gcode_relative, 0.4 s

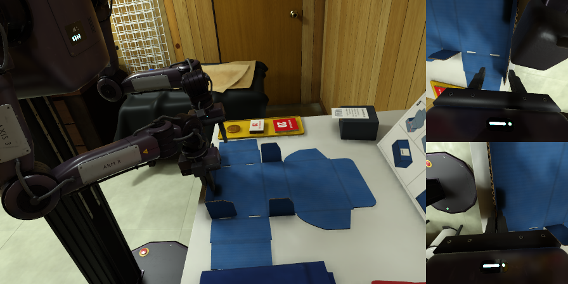R 353 -26 843, 14 1 -99, 99 0 14, 3. L 371 133 898, 15 -1 -99, -99 0 -15, 52. Base. Camera 486 -655 1405, -13 83 -54, 99 6 -15

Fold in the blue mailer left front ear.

T1 G91 G1 X0.0 Y0.0 Z0.0 A0.0 B0.0 C0.0 S0.0
T2 G91 G1 X-63.8 Y22.6 Z-25.5 A0.3 B-0.1 C-0.1 S52.0
